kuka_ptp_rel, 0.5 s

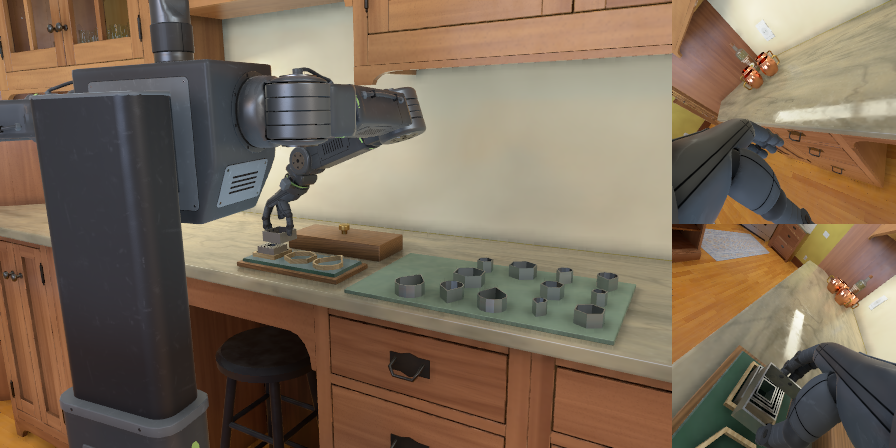R joints 88 14 -110 88 92 -34 -5, 484 94 89, 0 -1 -100, 21 98 -1, 54, tips 13 7 104, 20 74 105, 5 74 105, -8 36 47, -18 35 42. L joints 90 130 -92 132 59 -64 55, 269 542 200, 0 0 -100, -71 -70 0, 81, tips 13 10 103, 18 -89 104, 3 -90 105, -11 -90 102, -24 -88 86. Torso joints 838. Base. Camera -660 -617 403, 88 42 -22, 43 -90 -3

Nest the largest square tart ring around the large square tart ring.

R: PTP_REL {A1 -2.28, A2 -2.37, A3 0.65, A4 -3.71, A5 1.63, A6 -0.20, A7 -4.37}
R: GRIP(39.5)
L: PTP_REL {A1 -0.29, A2 -0.05, A3 -0.58, A4 -0.05, A5 -0.57, A6 0.62, A7 0.40}
SET_torso({t1 3.2})
